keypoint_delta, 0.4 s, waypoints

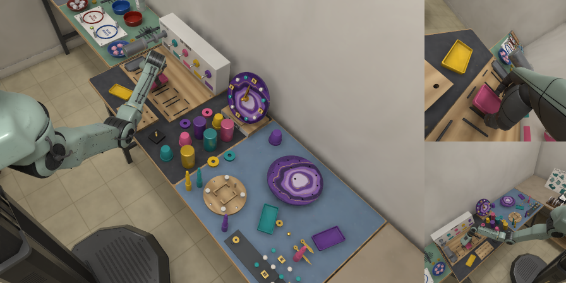R -260 1160 1157, 20 97 16, -61 0 79, 34, tips 20 20 149, 20 91 150, 8 53 76, -13 51 67. Base. Camera 1210, 1 82 57, 100 -1 0

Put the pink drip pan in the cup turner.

R496508497491501515510500492t501516498i502485498m500500500r500500501 B500500500
